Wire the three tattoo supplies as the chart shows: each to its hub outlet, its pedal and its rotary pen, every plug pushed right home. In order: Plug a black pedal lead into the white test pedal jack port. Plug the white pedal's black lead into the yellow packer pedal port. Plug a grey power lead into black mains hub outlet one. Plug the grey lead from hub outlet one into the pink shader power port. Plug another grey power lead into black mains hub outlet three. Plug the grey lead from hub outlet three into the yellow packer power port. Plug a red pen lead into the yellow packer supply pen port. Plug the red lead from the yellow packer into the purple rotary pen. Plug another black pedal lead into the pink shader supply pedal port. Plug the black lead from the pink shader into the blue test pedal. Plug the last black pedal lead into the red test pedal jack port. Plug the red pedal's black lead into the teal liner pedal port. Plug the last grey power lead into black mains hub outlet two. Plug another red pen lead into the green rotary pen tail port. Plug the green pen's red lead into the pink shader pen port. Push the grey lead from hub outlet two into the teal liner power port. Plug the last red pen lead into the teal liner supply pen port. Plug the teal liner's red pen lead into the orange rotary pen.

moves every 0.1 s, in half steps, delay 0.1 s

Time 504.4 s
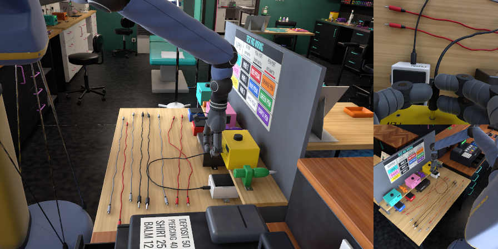C525 R529642487496600499487500599003t500484659i515508661m485512660e453501436

R510496504t500506497i500495497m500495498
R511494503
R514496503t500507496i500493496m500494497
R516496504
R516496504
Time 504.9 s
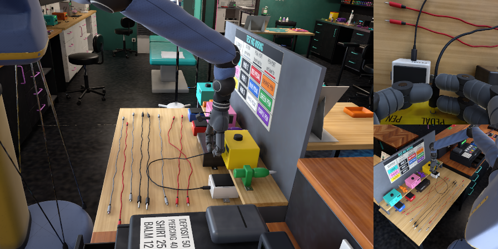C525 R532642487496600499487500599004t500484659i515509661m485512660e455501438

R516496504t500509495i500491495m500493497
R496496501
hold
Rt500510494i500490494m500492496
hold
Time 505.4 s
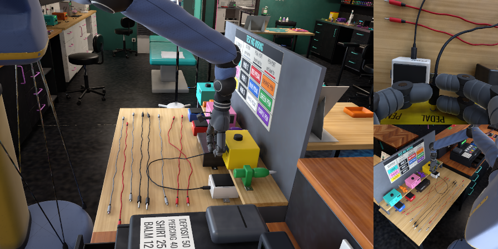C525 R532642487496600499487500599004t500484659i515509661m485512660e454501437

hold
Rt500511493i500489494m500491495
Rt500506497i500494497m500495498
Rt500501500i500499500m500499500
Rt500498500i500502500m500502500
Rt500497500i500503500m500503500
R497498500t500496500i500505500m500504500
Rt500493500i500512500m500507500
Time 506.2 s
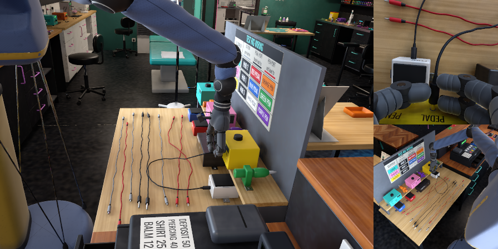C525 R532642487496600499487500599009t500481660i515511661m485515661e454501437

Rt500497500i500512499
Rt500499499i500507498
Ri500501499
hold
R493498502500500497500
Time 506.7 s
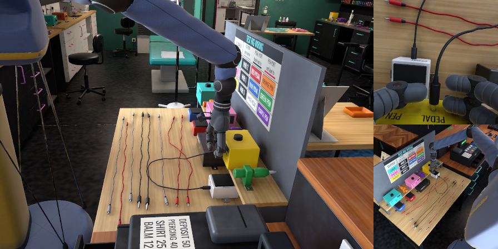C525 R532642487496600499487500599020t500478659i515521660m485520661e454501437

R486502500501500496500
R482506499501498496500
R482506496500498494500
R484504499500500494500
hold
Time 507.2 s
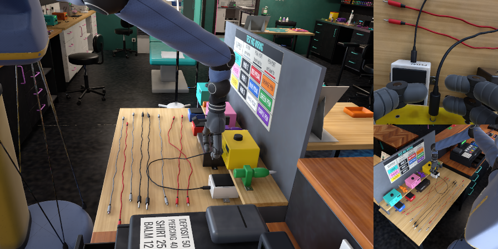C525 R528644487500600500486500599020t500478658i515520660m485520661e451502433

hold
hold
hold
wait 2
R496494499
hold
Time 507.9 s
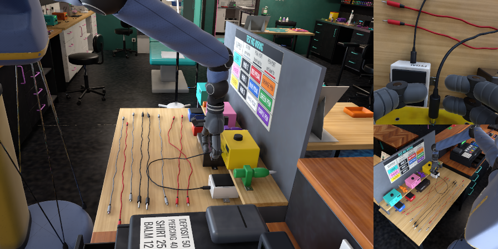C525 R528644486500600500486500599020t500478658i515520660m485520661e450502432

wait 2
Rt500505500i500495500m500494500
hold
Rt500505500i500495500m500494500
Rt500503500i500495500m500499499
Rt500503500i500495500
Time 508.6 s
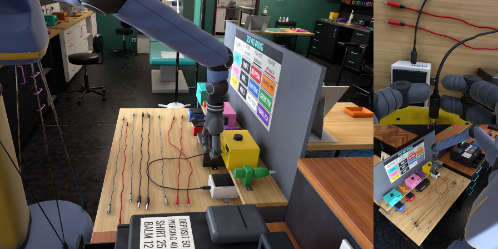C525 R528644486500600500486500599010t500483659i515515660m485516661e450502432

Rt500498500i500495500
Ri500495500
Ri500495500
Ri500494500
Ri500494499
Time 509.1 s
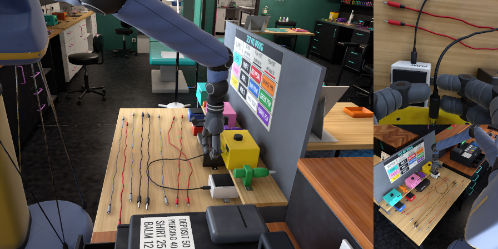C525 R528644486500600500486500599008t500482659i515508661m485516660e450502432

Rt500501500i500499499
Rt500507497i500496497m500495498
Rt500511494i500492494m500491496
Rt500501500i500498499m500499500
R497496500t500505498i500495497m500496498
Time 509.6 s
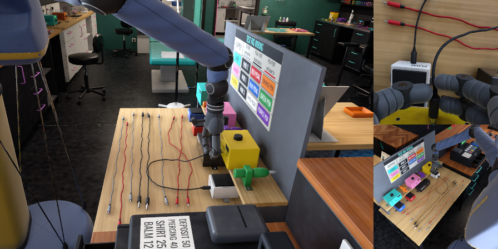C525 R528644486500600500486500599002t500485657i515506659m485514659e450502432

Rt500509495i500491495m500492496
Rt500513493i500488494m500489495
Ri500489494m500489495
Ri500489494
Rm500489495
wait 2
Rt500512494
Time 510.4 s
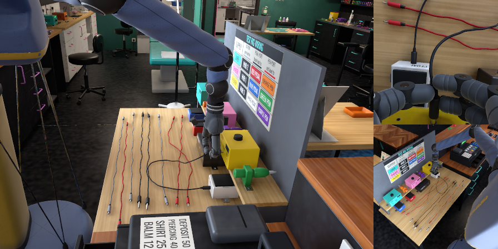C525 R528644486500600500486500599000t500487657i515505660m485514660e450502432

R497494500
R499494501t500512493i500489493
R503494503i500488493m500488494
R507496501
R511496503
R513494504
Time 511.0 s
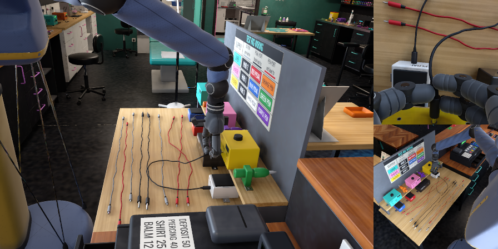C525 R528644486500600500486500599000t500487657i515505660m485515660e450502433

R516494504
R520496505
R523494505
R524494504
R518494504
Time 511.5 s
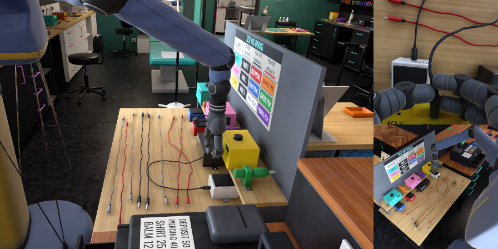C525 R531644486500600500486500599000t500487657i515505660m485515660e452502434

R516494504
R518494504
R523494505
R526494505
R499498501
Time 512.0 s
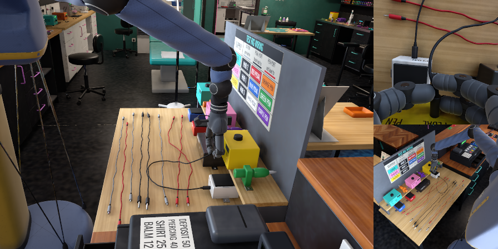C525 R531644486501600500486500599000t500487657i515505660m485515660e452503435

R499496501
hold
hold
hold
hold
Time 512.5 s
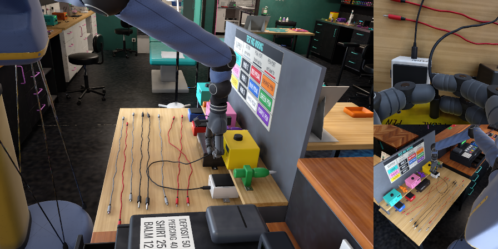C525 R531644486501600500486500599000t500487657i515505660m485515660e452503434

R501494504i500489493
R500494503t500507496i500495495m500492496
Rt500498500i500507499m500500499
R499494501t500491502i500514500m500505500
R497494503t500490502i500514500m500506500
R494490503t500491502i500511500m500505500
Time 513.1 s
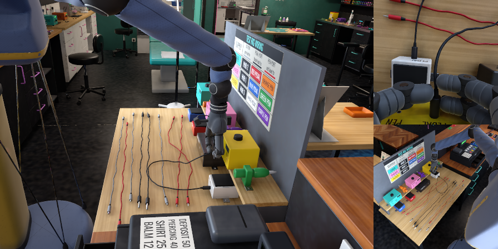C525 R531644486501600500486500599015t500480659i515517660m485519660e451502434

R487474502t500497500i500504500m500502500
R476454499
R457436492500504500500t500501499i500499500
R440430487500510500500
R432452476501524501500e455484451
